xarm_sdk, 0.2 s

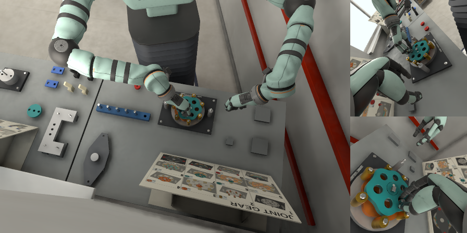R 501 20 61, 7 2 -100, 64 77 6, 8, tips 13 28 105, 21 49 106, 6 49 105. L 539 205 119, 0 0 -100, 0 100 0, 22, tips 13 -15 104, 13 -63 105, 5 -37 63. Base. Camera 851 -31 924, -36 2 -93, 14 99 -3
right.set_servo_cartesian([501.0, 19.8, 60.6, 176.6, 2.4, 140.2])
right.set_gripper_position(81)
right.move_thumb(13.4, 28.3, 104.7)
right.move_index(20.7, 48.6, 105.8)
right.move_middle(5.8, 48.6, 105.5)
left.set_servo_cartesian([539.1, 205.5, 119.1, -179.8, 0.2, -179.9])
left.set_gripper_position(236)
left.move_thumb(12.7, -15.0, 104.1)
left.move_index(12.7, -63.4, 105.2)
left.move_middle(5.1, -36.7, 62.9)
base.move(0.0, 0.0, 0.0)

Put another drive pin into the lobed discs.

right.set_servo_cartesian([501.1, 19.8, 60.7, 176.6, 2.4, 140.2])
right.set_gripper_position(189)
right.move_thumb(13.4, 23.9, 104.7)
right.move_index(20.7, 54.8, 105.8)
right.move_middle(5.8, 53.9, 105.4)
left.set_gripper_position(233)
left.move_thumb(12.7, -15.5, 104.6)
left.move_index(12.6, -62.8, 105.4)
left.move_middle(5.1, -36.7, 63.3)
